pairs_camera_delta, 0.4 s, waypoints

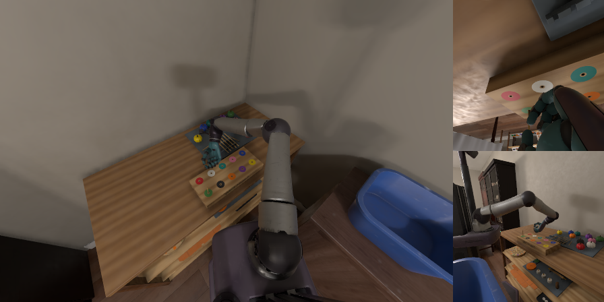R -112 78 761, -42 71 -56, 31 69 65, 1, tips 18 35 106, 18 59 108, 6 43 74, -10 40 66, -21 39 60. Base. Head -8 50. Camera 760, 0 -64 -77

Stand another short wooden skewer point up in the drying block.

position x=+6 y=-25 z=+12 rotation rx=+8.4 ry=-27.8 rz=+4.2 grip=-1 thumb thumb_x=+0 thumb_y=+0 thumb_z=+0 middle middle_x=+0 middle_y=+0 middle_z=+0 ring ring_x=+0 ring_y=+0 ring_z=+0 little little_x=+0 little_y=+1 little_z=+0 | base forward=+0 left=+0 turn_left=+0.0
